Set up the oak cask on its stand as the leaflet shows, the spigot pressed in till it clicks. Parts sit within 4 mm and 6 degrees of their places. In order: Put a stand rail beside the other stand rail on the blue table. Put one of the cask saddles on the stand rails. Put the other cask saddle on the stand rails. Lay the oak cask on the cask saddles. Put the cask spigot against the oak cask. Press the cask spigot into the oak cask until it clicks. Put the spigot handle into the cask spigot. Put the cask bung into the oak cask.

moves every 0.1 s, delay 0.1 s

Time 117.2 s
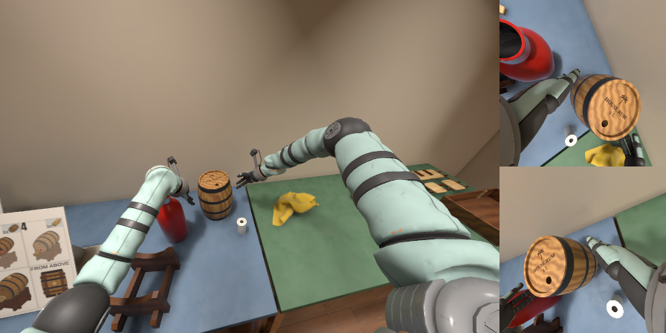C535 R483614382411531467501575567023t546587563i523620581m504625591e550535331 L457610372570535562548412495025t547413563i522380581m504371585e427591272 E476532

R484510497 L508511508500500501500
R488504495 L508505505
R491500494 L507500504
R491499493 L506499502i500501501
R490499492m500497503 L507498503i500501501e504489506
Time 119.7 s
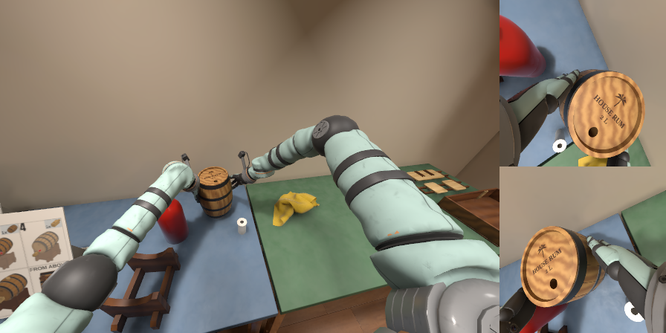C535 R474614380410534473508573567028t545587563i522624577m502632581e545533330 L462612379567540562552414499029t546413564i522377578m503367580e431579278 E476532

Rt504495505i501482517m503487514 Lt502502502m501523521
Ri501481518m502485515 Li500520518
Ri500480518m502484516 Lt501501501m501524521
Ri500479519 Lt501501501m501525522
Rt504496504i500478519m502483516 Li500520518
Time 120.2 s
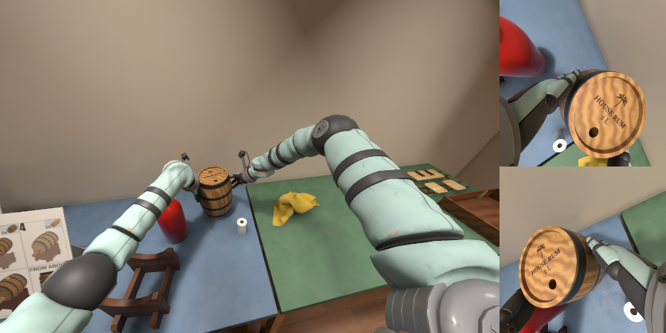C535 R474614381410535473508573567028t546587564i523623578m504631582e545533330 L462612379567541562552415500028t546413564i523377578m503368581e431578278 E476532

Rt504496503i500478519m502482517 Li500521518m501526522
R486497488498493505500 Lt501501501m501527522
R486497488498493507500t503497503i499478519m502482517 L515492501504504496500t501501500m501528523
R487497488498494509500 L516492500505504498500i499522518
R489497488499495511500t503498502i499477519 L518491500505505500500t501500500i499523519m501528523
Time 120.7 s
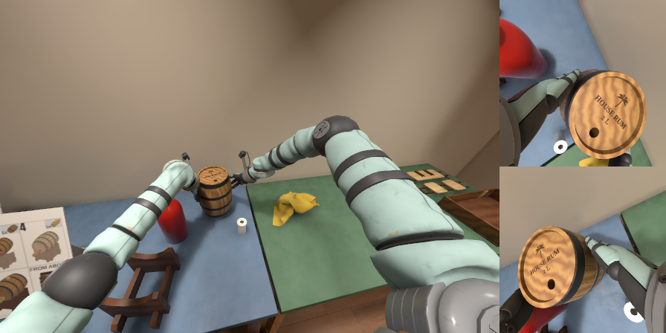C535 R475614381409533474507573567028t547586564i523622580m504630584e545533330 L461612379566543562555416500028t547414563i523378579m504368582e431578278 E476532

R489497487499495512500t502498501i499477518m502481517 L517491500504506501500m501529523
R488497487499494513500 L517492500505506501500t499499500i499523518m501530523
R487498488499494514500t502498501i499476518e512528502 L516493499505505501500t499499499i499523518m501531523
R486498488500495514500t503499500i499477518 L514494499505505502500m501531523
R486498488500495515500t500500501i499476518m502481516 L514495499505506502500i499523518m501531523
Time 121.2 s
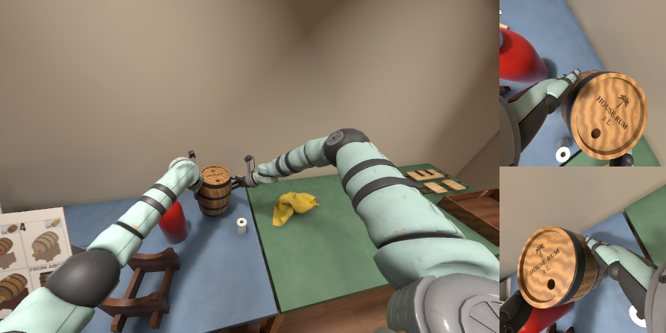C535 R476615381405522477500573568028t548585564i523621580m503630585e554540331 L462611379561551561566425497026t547413563i523380581m503370584e432577279 E476532

R485498488501495515500 L513495499505507502500
R484497487502495515500t500500499m503480516 L513495498505507502500
R484496487502495515500i500476518 L512496498505507502500
R483495487502496515500 L511496498506507502500i500520515
R483494487502496515500i501475519 L511496497506507502500
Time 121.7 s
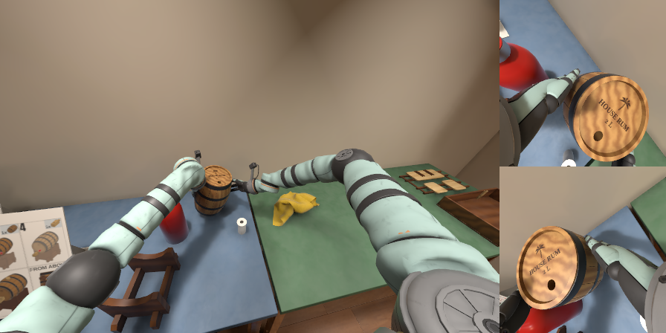C535 R475618380402507480491570571027t548586563i521621580m502629585e562553331 L461611378555558559576436492023t547413563i522382584m503372587e432576279 E476532

R483493487503496515500t499501500m504480516 L511496497505507502500
R483492487504496514500t498502500 L510496497505507502500i500518513m502527519
R484490487504496514500m505480516 L511495496505507502500m502526518
R485488487505497515500i502475519m505481516 L510494495505508502500i500517512
R485487487505498514500 L510493495505508502500i500516512
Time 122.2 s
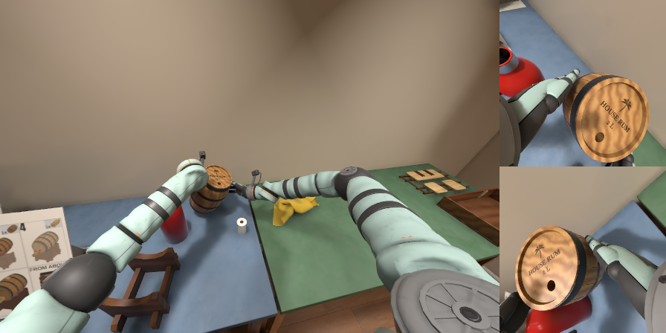C535 R473618379401493485484565575025t547587563i521621581m503628586e567564329 L460609377549563560585449485022t547413563i522384586m503374589e430578278 E476532

R485486486505498514500 L510492495505509502500m503524517
R486483485506498514500 L511490494505509502500i500515511
R487480484506499513500m504482515 L511489493504509502500i500514510m503523516
R488478484507499513500 L512488493504509502500i500513510
R488476483507500512500i501477517 L513486492504510502500i500512509m503522515e493497499
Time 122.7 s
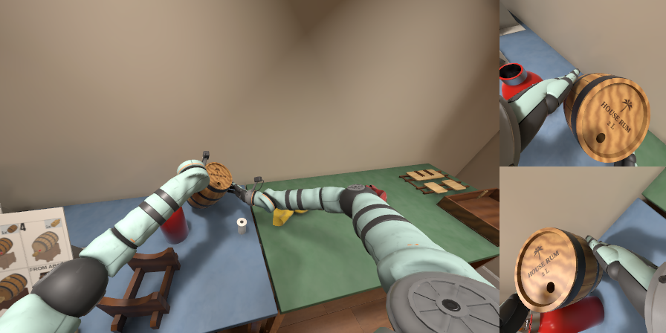C535 R473615377402480491481557580023t546587563i523619583m504628587e572576324 L460605374545566560589462475021t547413563i522384586m503375590e427579277 E476532

R488474482507500512500m504483514 L513484492504511502500m503521515
R489471481507501512500i501478516 L513483491504511502500i501511508
R490470480507501511500m504484514 L514482490504511501500i501510508m504520514
R490469479507502510500 L513481489503512501500i501509507m504519514
R489467478508502510500m504484513 L513481488502512501500i501507506
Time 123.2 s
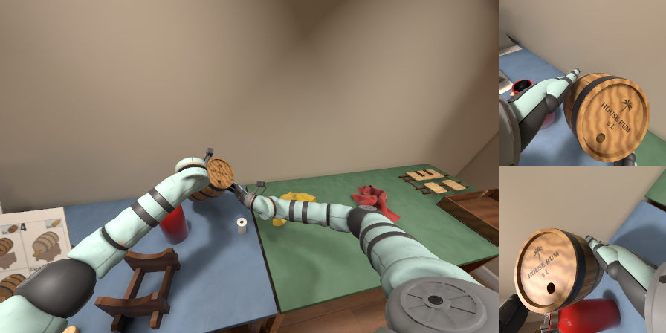C535 R473607372405468500483551584023t546587563i523619583m504628587e578587317 L462595370544567559589474463021t547413563i522384586m503374589e422579276 E476532

R489466477509503508500i500479516 L512481487502512501500m504518513
R489465476510503507500i500480515e497509495 L511481486502512501500i501507506m504517513
R488465476506503509500m503486512 L510482485502513500500i501506505m504517513
R487467476503503510500 L508484484501513500500i501506505m504516513
R485470476504503508500i500481515m503487512 L505486483500513500500i501505505e484496496
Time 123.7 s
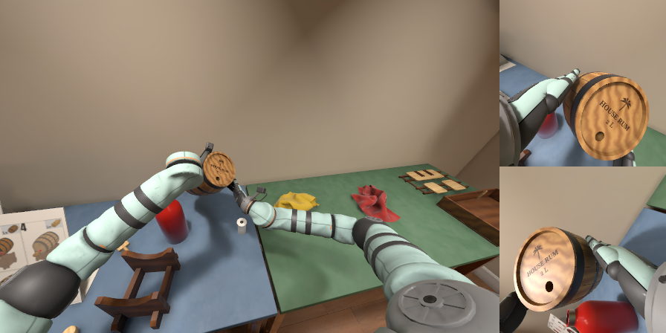C535 R473598365409461511492543590023t546587563i523619583m504627587e581593312 L464585364547568556585483450023t547413563i522382584m503373587e417577275 E476532

R484472476506503507500m503487511 L503488483500513500500i501505505e482496494
R482474476507502506500i500481514 L500491482501513499500m504516514
R480476476507502504500i500481515 L496492482501513497500i501505505
R477478477508502501500i500481515m503487511 L492494482501512495500
R474477480508501499500i500482514 L489494483502512493500m504518515
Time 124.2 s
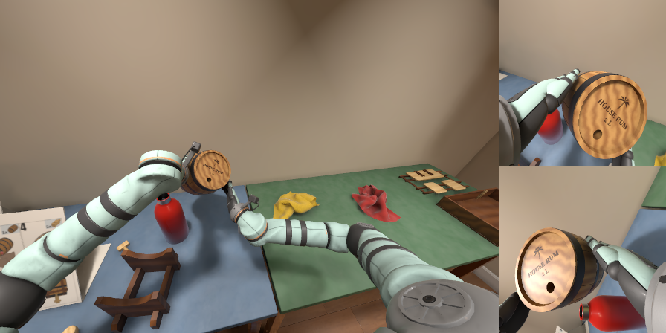C535 R469591355413457523504541591024t546587563i522619582m504628587e577597310 L460578355553568551577487437025t547413563i522380581m503370585e407576271 E476532

R472477483509501498500m504488511 L486493485502511492500m504518515
R470477485509501497500m504488511 L483492487503511492500i502506507
R468476487509500497500i501482514 L482491489503511492500m504519516
R467476488510500497500 L481491490504511493500i502507507
R467477488510500497500 L481491490504510493500i501508508m504520517
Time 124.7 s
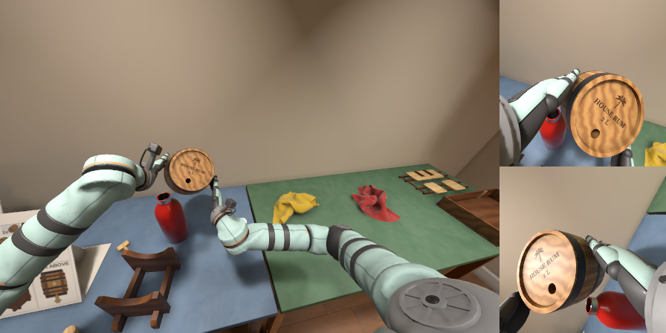C535 R457585350412464530517533593024t546587563i522620582m503629586e564601312 L448573350565559548567485428026t547413563i523378580m503369583e395579261 E476532

R467478488510500497500i501483514 L482492490504510493500
R468479487511500496500m504488511 L483492489505511493500i501507507
R468481486511499496500 L483493488506510494500i501508508m505520518
R469482485511499497500 L485494486506510494500
R471484483511499496500 L486495484506510494500m505521518
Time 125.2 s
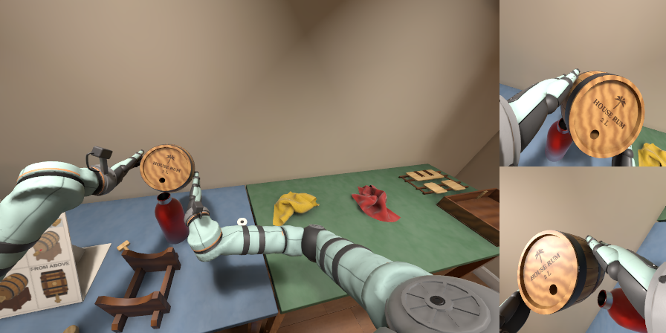C535 R443579345412468535529521593025t546587563i522620581m503629585e547602312 L433569345574548547559488420026t547413563i522378580m503370584e386582249 E476532

R473486481511498496500 L488496482506509494500m505522519
R475488479511498496500 L491498480506509494500i501509508
R477489477511497496500i502483515 L493500477507509494500i501509509
R479492475511497496500 L495501475507509495500m505522518
R481495473511497495500i502483515e483491502 L497503474507509495500i501509509
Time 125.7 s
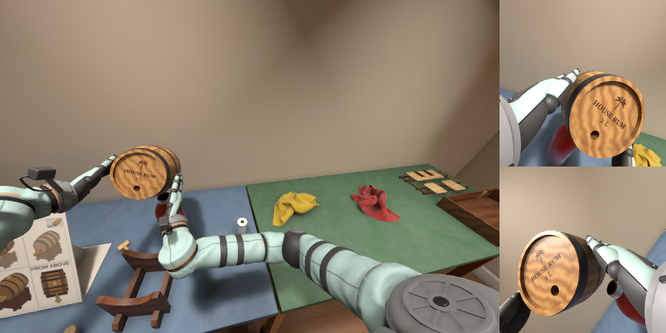C535 R433577336412471537537506593025t546587563i522621581m503629585e534603309 L422568335581535548553494415025t547413563i522379581m503370585e380587234 E476532

R483497472511496495500i502483514m504487512e485487506 L500506473507509495500
R485499470511496495500e486484509 L502508471508508495500m505522518
R487502470511496495500m504486513e487485508 L504509470508508495500
R489504469510495495500 L506511469508508495500i502509508m506522517
R490506469510495494500 L508513469508508496500
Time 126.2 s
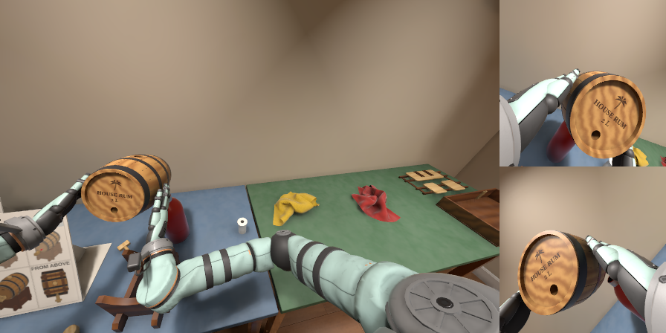C535 R428580322411473537541489591025t546587563i523620582m504629585e526601307 L416572320585521548549502413025t547413563i522380581m503371585e381596215 E476532

R492508469511495494500 L510515469508508496500i502509509
R493511469511494493500 L512516469508508496500i502508508m506522517
R495513469510494493500m504486513 L513518470508507496500e530528477
R496515471510494493500i501483514 L514520471508507496500i502509509
R496517473510494493500 L515521473508507496500
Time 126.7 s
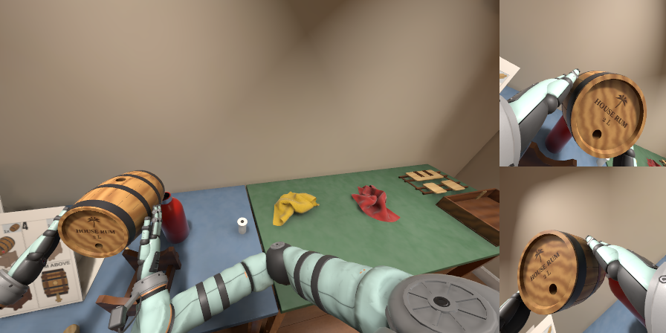C535 R428588307409476535541472587025t546587563i523620582m504629585e523606302 L415582304587507549548510413025t547413563i522380581m503371585e392608196 E476532

R497518474509494493500 L516522475509507496500
R498520476509493493500i501484514 L516524477509507496500
R498522479510493492500 L516526480509507497500m507522518
R498524483509494491500 L516527483509507498500
R498525486509494492500 L516527486509507498500
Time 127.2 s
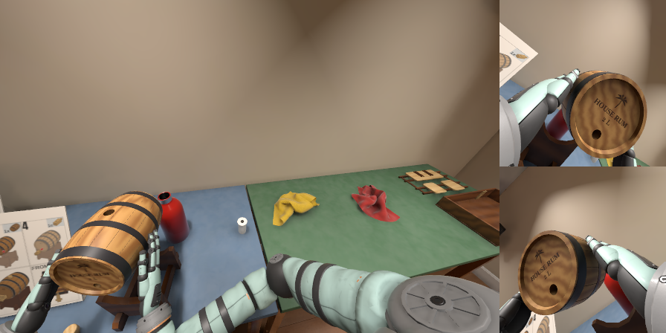C535 R429601295407479531537456582025t546587563i523620582m504629585e523610297 L416597292586491550550518416025t547413563i523379581m503371585e416621185 E476532

R498524489508493492500 L516525490508507498500i501509509m506523518
R497521493507493492500i500484513 L515522494508507498500
R496519496506494493500m503485513 L514520496507507499500
R496518497505494493500 L514517498507506500500
R495511498504494494500 L514509500
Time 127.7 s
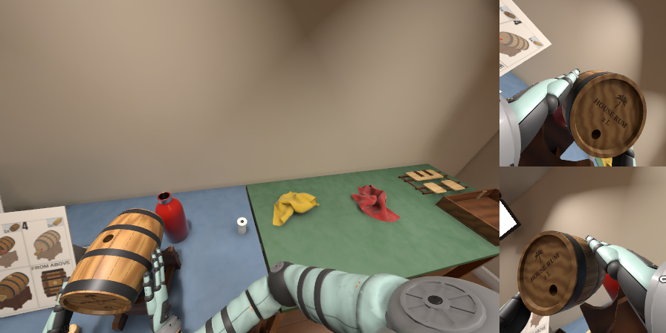C535 R431615291405483528532445577024t546587563i523620582m504629586e525613293 L417612287585478549553522418025t547413563i523379581m504371585e431626186 E476532

R494503498 L513500501m506524518
hold
Ri500486512 Li500510510
Rm503487512 Lm506524519
E511503
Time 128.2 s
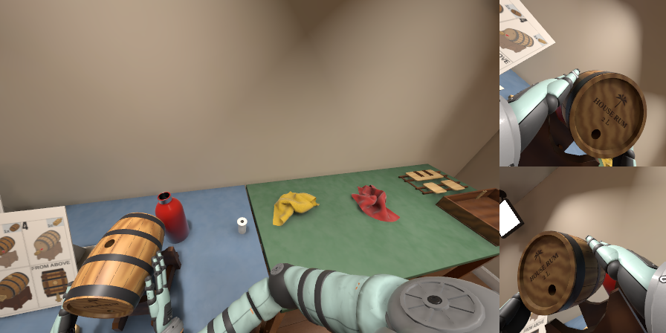C535 R431618291405484527531443576024t546587563i523619582m504628586e525613292 L418615287584476549554523419025t547413563i523379581m504371585e434626187 E476532

Ri500487512 E537511
Lm506525519 E571522
E601532
E618537
R493497501500495496500i501487512 L512494498504507503500i500510510 E616537
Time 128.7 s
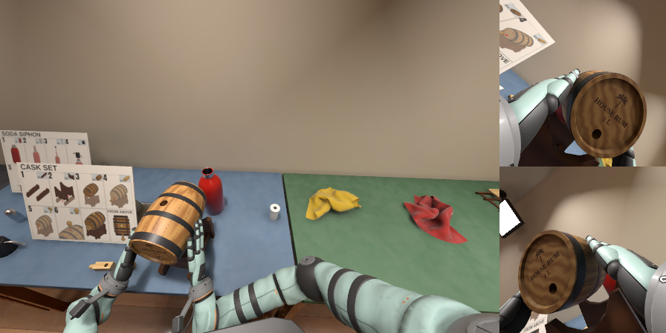C541 R454615310418484555553443563025t546587563i522621581m504629585e543611282 L440612310595476520526523406025t547413563i523379581m504371585e424624210 E494537

E597531
R494496502 Lm506525519 E563520
hold
Ri501487512m503485514
hold
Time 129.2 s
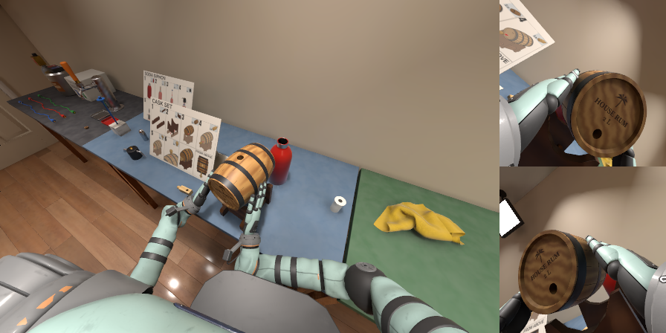C548 R489613323447484583574443536025t546587563i522621581m504629585e561609262 L477610329595476480486523404025t547413563i523379581m504371585e423622243 E518545

Ri501487511
Lm506525520
Rm503484514
Ri501486512
hold
Ri501486513
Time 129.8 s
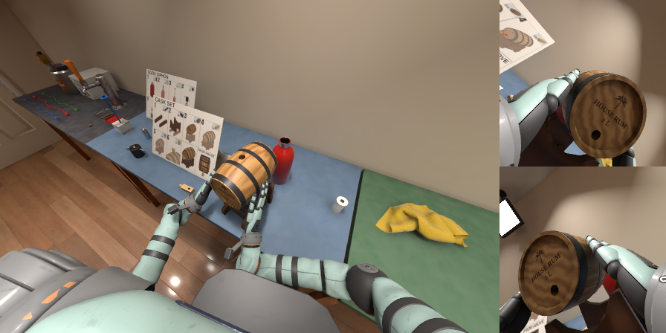C548 R490613323447484584574443536025t546587563i522620581m504630585e561609261 L477610329595476480485523404025t547413563i523379581m504371585e423622244 E518545

Ri501485513m503484514
R494498503 Lm505525519
R494501504499495498500i501486512m503484515 L511496493506507503500
R495503505500494500500 L512498493506507505500i500510509
R495504506500494501500m503483515 L512499493506507505500
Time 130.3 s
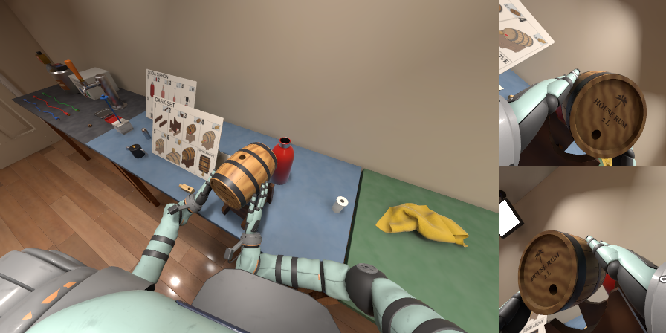C548 R490614323448483584574443535025t546587563i522620581m504629585e560609261 L477610329595477480485524404025t547413563i522379581m503371585e422622244 E518545

R495505506500495500500i501485513m503483515 L513499493507507505500m506524518
R494505505500495500500 L513501493507507505500
R493506505500494499500i501485514 L513503492
R493508505m503482516 L512505491505507502500m506525519
R492507505 L512505491m506526519
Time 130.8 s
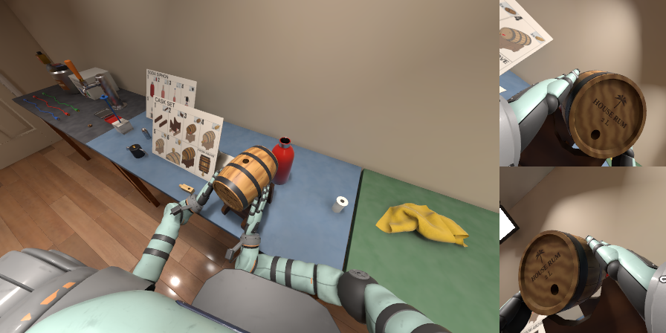C548 R491618324449477583578447533026t546587563i522621580m504630584e556611258 L479614329596484479484526405026t547413563i522379580m503370585e423622245 E518545

R492503505m503481517 L512501491i501511511
Ri501483515m503480517
hold
Rm503479518 L511495492i500512512
Ri501482516 Li500513512
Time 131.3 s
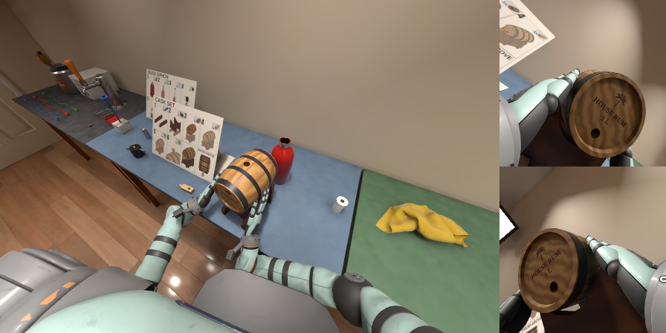C548 R491621324449476583578447533026t546587563i523622580m504630584e553612257 L479617329597484480485526405026t547413563i523378580m503370583e424622244 E518545

Rm503479518
R493497505 L512496492i500513513m507527521
R493498505499494496500m503478518 L512497492505508501500i500513513
Ri500481516 Li500514513m507528521
R492497505499494496500m503478518 L511497493506509502500
R492498505499494495500 L511497493i500514513
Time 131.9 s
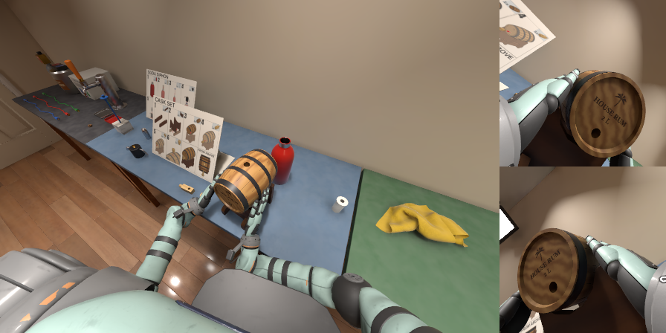C548 R491622324450476583578446532025t546587563i522621580m503630584e553612257 L479617329597483480485527405026t547413563i522378580m503370584e424622245 E518545

R492499505e502496506 L512497492505508501500i500514513m506529522
R492500504i501481516m504478518 L512498492i500515513
R492499504 L512499492
Rm503477519 Lm505530522
Li498515513
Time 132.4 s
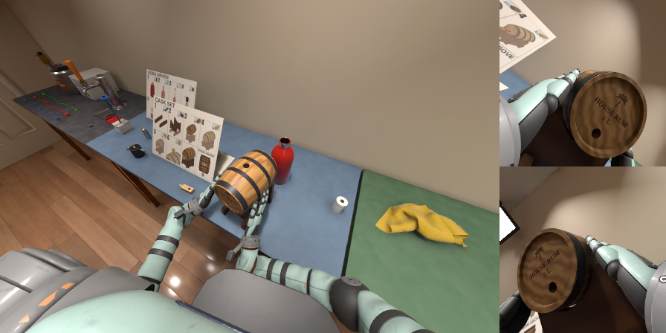C548 R491623324450476583578445531025t546587563i523621581m505629585e551613256 L479619330596483480485528405025t547413563i524379581m505370584e425622246 E518545

hold
Ri499480516
L512496491i497515514m503529522
R493497505m501476519
R493497505498494497500i498480516 L511496492i496515514
R493497504 L510496493
R494497504 L510496494m503528521
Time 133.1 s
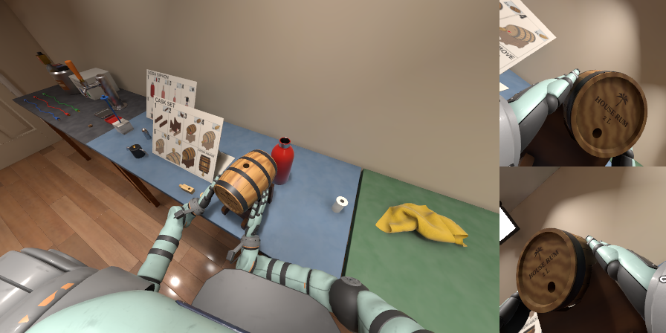C548 R491624324450475583578445531025t546587563i524620581m505629586e551613256 L478619330596483479485529405025t547413563i524380581m505371585e425622246 E518545

R495497504 L510496494m503528520
R495497504i498481515m500477518 L510497494i496514512m502528520
R495497503 L509497495
R495497503498495497500i497482514m500478517 L508496495503508502500
R495497503m500479516 L508497495m502527518
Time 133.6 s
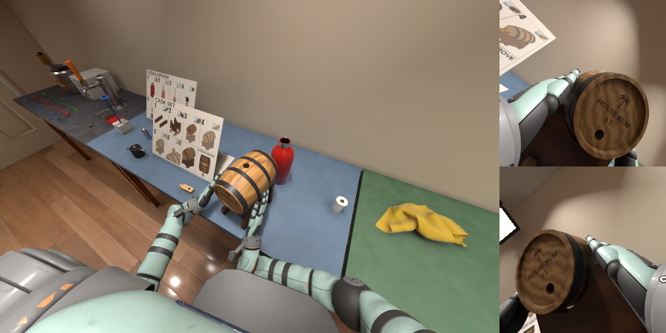C548 R492623324450476583577445531023t546587563i523618584m504627588e552613256 L478619331596484478484530406023t547413563i523382584m504373588e425622248 E518545

R495497503i498484513 L508497495i496512510
R495497503m501480515 L508497495
R496497503499495498500i498485512m501481514 L508497495i496509507m502524516
R496497502i498486511m501482514 L507497495i496508506
R496497502i498486511m501483513 L507497495i496507505m502523515
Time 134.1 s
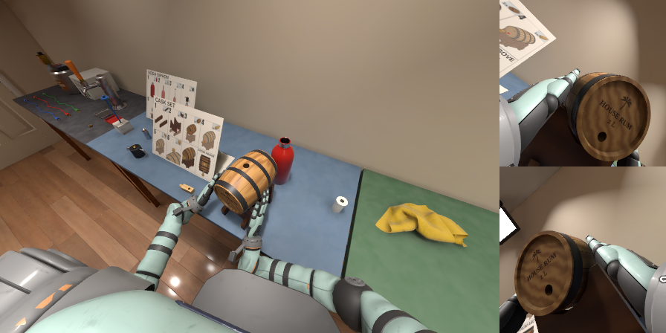C548 R492623324450476583577445531021t546587563i522617586m504625590e553613256 L477619332596484477483530406020t547413563i522384586m504376591e424622249 E518545

R497497502i498487510 L506497496m502522514
R497497502498496498500m501484512 L506497496i497507506
R497497502i498489509 L505497496i498506505m502521513
R497497502i498490508m501488509 L505497496i498505504m502519513
R498497501i498491507 L505497497i499502502m501518512
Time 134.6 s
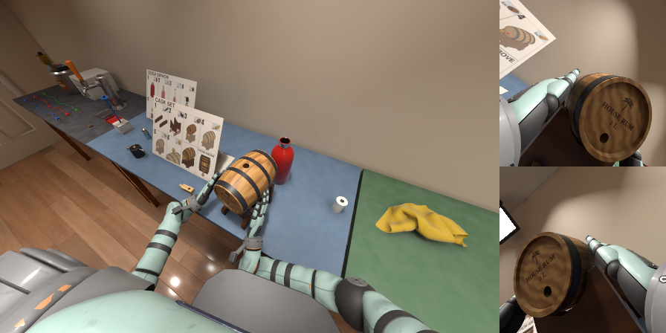C548 R493623323449476583577445531019t546587563i522615587m503624591e554613256 L476619332596485476482530407018t547413563i521386588m504378592e423622250 E518545

Ri499492506m501491508 L504497497i499501501m501516511
R498498501499497499500i499493505m502490508 L504497497i499500500m501514509
R499498501i499494505m502493506 L503497498i500499499m501512509
R499497500i499496504m502494505 L502497498i501498498m501511508
R499497500i499497503m501495504 L502497498i502495495m500509507
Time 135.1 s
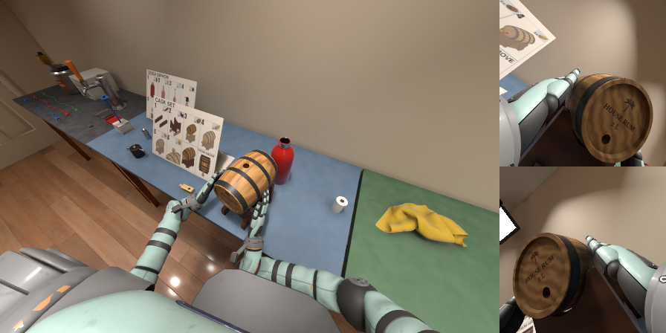C548 R493623323449477583577445532018t546587563i522614588m504623592e555613256 L476619333596485475480531407017t547413563i520386588m505380594e422622252 E518545

R500497499500498499500i499498502m501496503 L501497499i502494494m500508506
R502496498i499499501m502497503 L500497500m500506505
R503495497i499500500m502497502 L499497500m500504503
R505494495i500501499m502499501 L497498502m500502502
R507493494i501504496m501501499 L496498503m500498499
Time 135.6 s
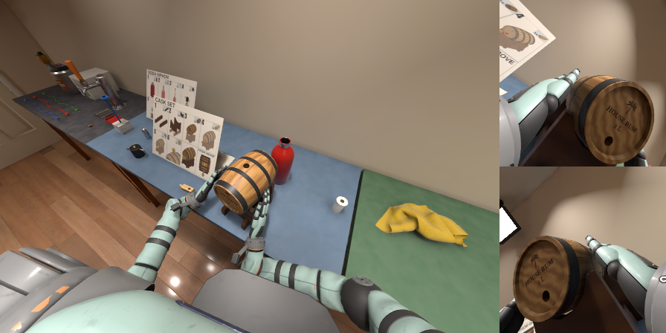C548 R494622322448477582576444533017t546587563i521614589m505621594e558613256 L475619334595485473478531407019t547413563i522380582m505382596e422622254 E518545

R507494494i502505495m499505495 L495498504m499493495
R506492495i501505495m499507493 L494496502m499490491
R503486495i501504496m499506494 L493491497m499492491
R500481495m499504496 L492486492m500494493
R499478495 L491483490m500497496
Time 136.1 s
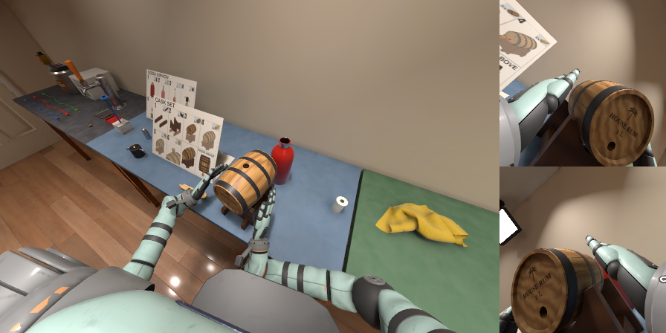C548 R496617320447478582576444534024t546587563i522620582m504628587e564612256 L471617335595486472477531408023t547413562i522380582m504374589e419621255 E518545

R499478495i500501498 L492484490
R500487497 L496490493m500501500
L499496497
Ri500501499 Lm500497496
hold
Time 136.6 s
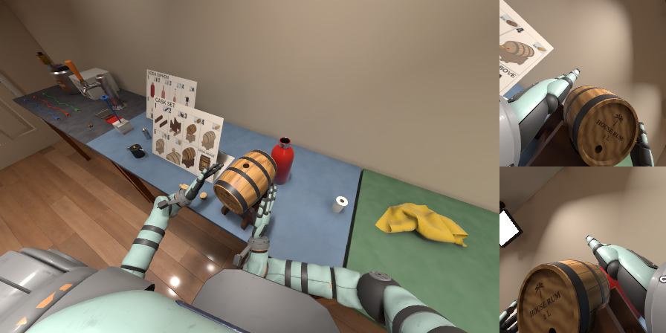C548 R496610319447478582576444533024t546587563i522620583m504628586e567611258 L468612332595486472477531408022t547413562i522380582m504376591e415620252 E518545

hold
Ri500502498
R502498498 L502498498
L503498498
Lm500501500
Lm500497496
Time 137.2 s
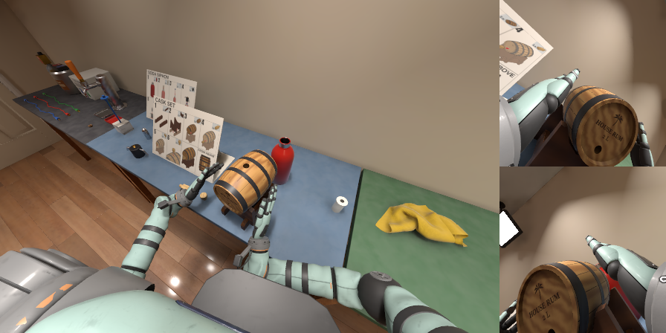C548 R496610319447477582576444533025t546587563i522621581m504628586e567611258 L469612332595486472477531408023t547413562i522380582m504374589e416620251 E518545

Lm500497496
hold
R506497496499498499500
R514495491497496496500
R523492487496493492500
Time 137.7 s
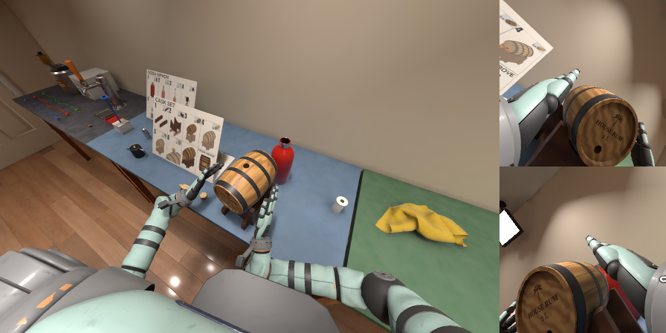C548 R498610318445480581574443536025t546587563i522621581m504628586e569610258 L469612332595486472477531408023t547413562i522380582m504374589e416620251 E518545

R530489484495490489500
R534488482494489488500e556465509
R535487481494488488500e554458507
R534487481493488488500e551453503
R534487482493488488500e547448499
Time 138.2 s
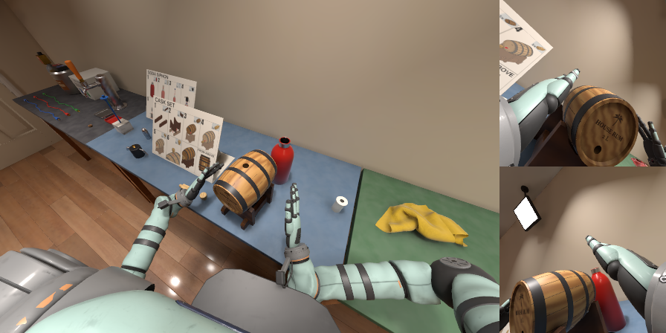C548 R514605308428503570552435556025t546587563i522621581m504628586e596595261 L469612332595486472477531408023t547413562i522380582m504374589e415620251 E518545

R534488482494489488500e541445496
R532488483494489489500
R527490486495490490500
R520492489496492492500
R513494493498495495500
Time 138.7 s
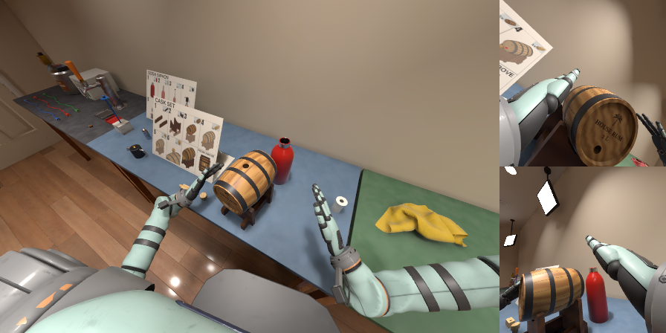C548 R530601299419526553526435571025t546587563i522621581m504628586e617566258 L469612332595486472477531408023t547413562i522380582m504374589e415620251 E518545

R505497496
hold
hold
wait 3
R499499500
hold
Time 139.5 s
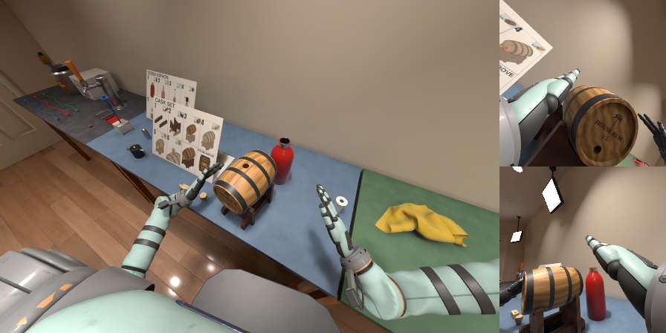C548 R532600298419529550522435573025t546587563i522621581m504628586e620560257 L469612332595486472477531408023t547413562i522380582m504374589e415620251 E518545

hold
hold
B500502502
B499511505
L499499500 B498524509
B497536513
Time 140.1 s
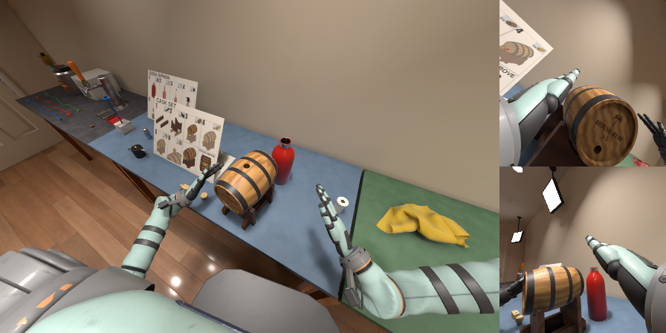C548 R532600298418528550522435573025t546587563i522621581m504628586e618560257 L468612332595486472477531408023t547413562i522380582m504374589e414620252 E518545

B496546517
B494554520
B493560522
B493562523
B494561523
